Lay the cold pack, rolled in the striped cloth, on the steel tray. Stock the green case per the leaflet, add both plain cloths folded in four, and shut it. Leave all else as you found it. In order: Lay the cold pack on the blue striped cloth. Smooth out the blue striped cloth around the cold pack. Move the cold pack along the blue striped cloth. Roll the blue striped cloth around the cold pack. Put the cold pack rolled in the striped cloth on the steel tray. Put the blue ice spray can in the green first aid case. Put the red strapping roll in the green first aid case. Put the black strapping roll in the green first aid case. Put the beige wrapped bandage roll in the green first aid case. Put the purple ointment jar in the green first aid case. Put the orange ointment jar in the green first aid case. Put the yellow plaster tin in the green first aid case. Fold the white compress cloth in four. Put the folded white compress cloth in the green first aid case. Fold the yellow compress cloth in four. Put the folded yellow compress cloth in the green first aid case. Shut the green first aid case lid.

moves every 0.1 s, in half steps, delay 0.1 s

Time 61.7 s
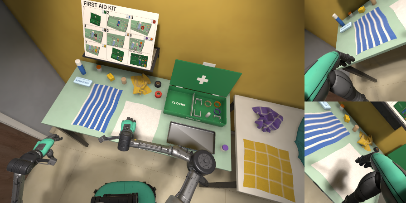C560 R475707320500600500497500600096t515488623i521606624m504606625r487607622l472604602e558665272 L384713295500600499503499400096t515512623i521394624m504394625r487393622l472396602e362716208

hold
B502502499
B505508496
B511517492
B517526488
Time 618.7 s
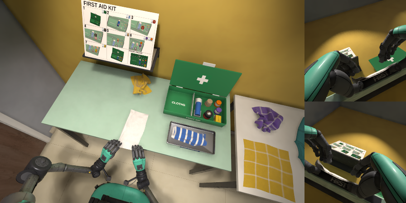C560 R483751305477517596496401516017t515529625i521560626m504563625r487563621l472568609e536721198 L459751310564518574488598486020t515472625i521437625m504437625r488437622l472434609e373702270

Rt500505500i500494500m500495500r500495500l500494500 Lt500495500i500505500m500505500r500505500l500506500
Rt499505500i500493500m500495500r500495500l500494500 Lt500495500i500505500m500505500r500505500l500506500
Rt499505500i500493500m500495500r500495500l500494500 Lt500495500i500505500m500505500r500505500l500506500
Rt500505500i500493499m500495500r500495500l500494500 Lt500495500i500505500m500505500r500505500l500506500
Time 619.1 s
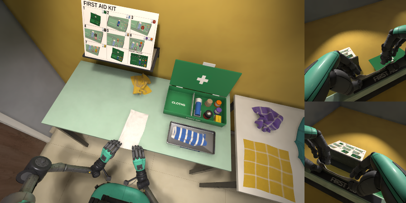C560 R483751305477517596496401516006t515534625i521554626m504557625r487558622l472562610e536721198 L459751310564518574488598486009t515467625i521442625m504443626r488442622l472440609e373702270

Rt500506500i500494498m500495500r500495500l500494500 Lt500495500i500505500m500506500r500505500l500506500
R500500500t500506500m500494500r500495500l500494500 Lt500495500i500506500m500506500r500505500l500506500
Rt500508500m500494500r500495500l501494500 Lt500495500i500506500m500506500r500505500l500506500
Rt500507499i500496499m500494499r500495500l501494500 Lt500493499i500507498m500505499r500506500
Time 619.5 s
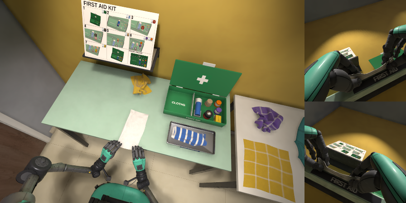C560 R483751305477517596496401516000t515537626i521551626m504552626r487552622l472554610e536721198 L459751310564518574488598486000t515463625i521447626m504449626r488448622l472447610e373702270

Rt501514496i499493498m501497498r500496500 Li500504499m500502499
Rt502523491i499487495m501494496 Lt501485495i499508497m501505497
Rt503532485i498483492m501492495 Lt502475491i498514495m501508496
Lt503469487i497517493m501510495
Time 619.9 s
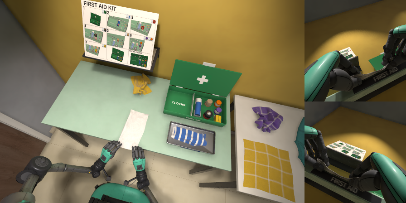C560 R483751305477517596496401516000t515539626i522550626m504550625r487547622l473549610e536721198 L459751310564518574488598486000t515463626i522448626m504449627r488453622l472451610e373702270

Rt504531486i497484493
Lt502469486m501511494
Lt502468486
hold
hold
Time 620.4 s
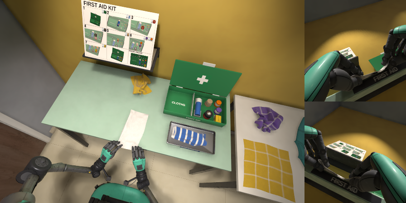C560 R483751305477517596496401516000t514539625i522551626m504549625r487547622l473549610e536721198 L459751310564518574488598486000t517463626i527451625m503448627r488453622l472451610e373702270

Lm502512494
L500498500
R502494499 L500492500
R502486499 L498484501
R500470500496502501500 L498470501
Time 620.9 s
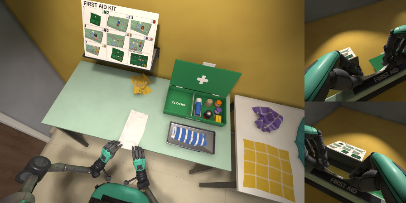C560 R483750305477517596496401516000t514539625i522551626m504549625r487547622l473549610e536721198 L459750310564518575488598486000t517463626i527451625m505448628r488454622l472451610e372701270

R501454502494502502500t504529488m501493497 L501454502498500501500
R502446506492500502500t503521492i498488495m501495498 L500446506494500500500
R503444510490500503500t502517494i499490496m500496498 L502446512490500501500
R503446516490500503500e515492482 L504444518490500503500
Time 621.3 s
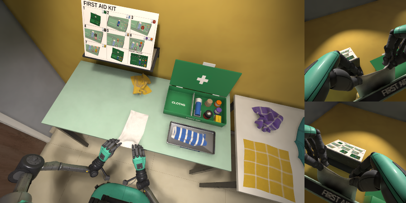C560 R484741306478521595497402521000t514539625i521551626m504549625r487547622l473549610e540719195 L459741311564521574488598482000t517463626i527451625m505448628r488454622l472451610e367696271

R504446520490500503500e510496486 L504444520490500503500
R507446521490500503500m501496498e509496489 L506446519490500501500e477460512
R506444519488500502500 L506446519490500501500
R504444520488500502500 L507446521488502502500
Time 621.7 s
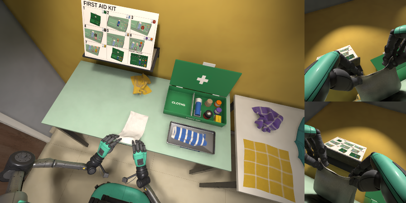C560 R485728311477530593500405530000t515539625i523551626m504550626r487547622l473549610e543717192 L460728316563529572486596474000t517463626i527451625m505448628r488454622l472451610e360686274

R504446520489500504500 L505446522487500504500
R504446520487500504500 L505446522487500504500
R505446522487500504500 L505446522488500502500
R507446523488500502500 L505448522488500502500
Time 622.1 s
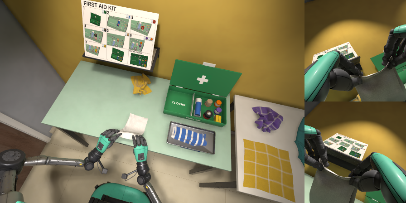C560 R486717315476538589502408540000t515539625i523551626m504550626r487547622l473549610e540719190 L461717320562537569484592465000t517463626i527451625m505448628r488454622l472451610e355679274

R507446521489500504500 L505446522487500504500e484462503
R507444521489500504500 L507446521487500504500e487462504
R505446522488500502500 L507446521486500502500e488466502
R507450521486500502500t502519494i497489496 L507448521486500502500e489468499
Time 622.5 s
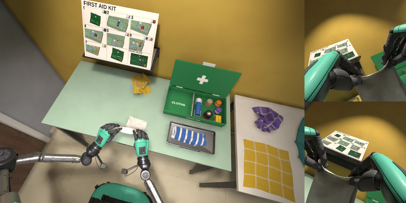C560 R487706320475545586504412547000t515539625i523551626m504550626r487547622l473549610e544717196 L463706325561545564481588456000t517464626i527451625m505448628r488454622l472451610e352672274

R506450519485500505500t502522492i497488495m500495497 L506446519489500504500e489468499
R505448515486500502500t502524490i497486494m500494497 L504444518489500504500e492468501
R504448513488500502500t503526489i497484494m501493497 L503446516488500502500e492468501
R504446513488498502500t504529487i497483492m501492496 L505444515490500501500
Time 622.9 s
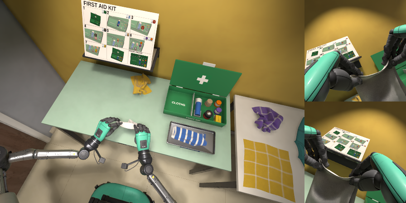C560 R489695323474552581506417555000t514540625i521552626m504550626r487547622l473549610e554707207 L464695329560552560480583448000t517463626i527451625m505448628r488454622l472451610e350665274

R507446515489498504500t504526489i498484493m501493496 L506444513490500503500
R506446513489500504500t504529487i499483493 L504446513489500504500
R506444511488500502500t503524491i496488495m501494497 L504444511489500504500
R504444511490500501500t502516495i494494498m500496498 L504444511490500503500
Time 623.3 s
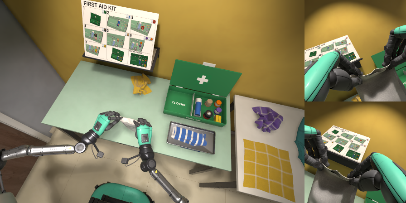C560 R490684326473559576507422562000t514540625i524548625m504550626r487547622l473549610e559698215 L465684332559558555478578442000t517463626i527451625m505448628r488454622l472451610e349659274

R504444511490500501500t503518494i496492497m500495498 L504444511490500503500e501460502
R506444511490500503500t503516495 L504444511490500501500e503454501
R506444511490500503500m501495498 L505442509490500501500e504458501
R505442509490500501500t504517494 L505442509489500504500
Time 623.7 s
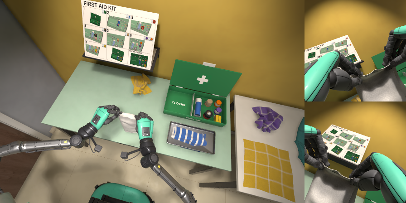C560 R491672329471563572509427568000t513540625i522550626m503551626r487547622l473549610e561690222 L466672334559563551477573436000t517463626i527451625m505448628r488454622l472451610e350650274

R504444507488500502500t504516495 L502446508489500504500
R504454505492500502500 L502454506492500502500
R501470502494500502500 L501470504496500501500
R501486502 L503486501498500501500
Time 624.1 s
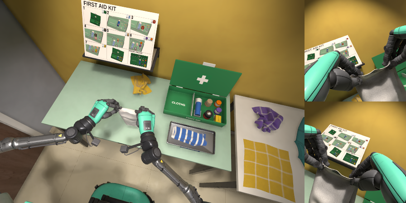C560 R491664330471567568510431572000t513541625i522550626m504551626r487547622l473549610e561684226 L467663335558567547475569432000t517463626i527451625m505448628r488454622l472451610e350645274

R500494500 L500494500
hold
hold
hold
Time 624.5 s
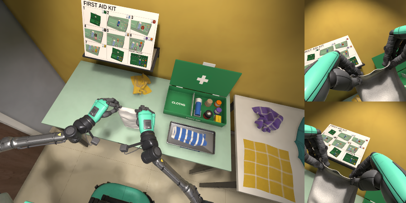C560 R491662330471568567510432573000t513541625i522550626m504551626r487547622l473549610e561683227 L467662335557567547475569432000t517463626i527451625m505448628r488454622l472451610e350644274

hold
hold
hold
hold
